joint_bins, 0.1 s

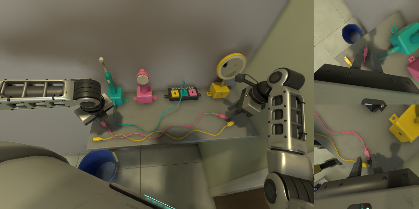R joints 33 4 -7 80 26 -106 112, 513 -147 57, 5 31 -95, 99 -16 0, 28. L joints 27 74 -58 133 42 -90 125, 298 342 57, 13 31 -94, 92 -40 0, 24. Torso joints 488. Base. Camera 110 26 513, 57 21 -79, 35 -94 0

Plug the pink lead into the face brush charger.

127 128 128 126 128 131 127 65 126 126 127 125 125 129 129 56 128 128 128 128
